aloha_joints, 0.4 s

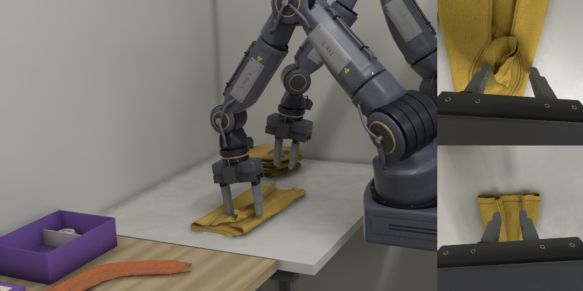R joints -37 41 -23 111 -16 29 122, 448 -85 868, 17 0 -99, -99 -1 -17, 30. L joints -29 53 -32 99 10 43 -90, 450 147 811, -13 0 -99, -99 -1 13, 65. Torso joints 500. Base. Camera -308 1589 1362, 48 -85 -23, -87 -48 -5
[-0.513, 0.926, -0.567, 1.733, 0.168, 0.755, -1.566, 0.60, -0.650, 0.714, -0.399, 1.937, -0.278, 0.499, 2.122, 0.28, 0.500, 0.000, 0.000, 0.000]

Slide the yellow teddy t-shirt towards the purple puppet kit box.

[-0.532, 0.898, -0.572, 1.810, 0.168, 0.709, -1.567, 0.59, -0.650, 0.714, -0.399, 1.937, -0.278, 0.499, 2.122, 0.28, 0.500, 0.000, 0.000, 0.000]
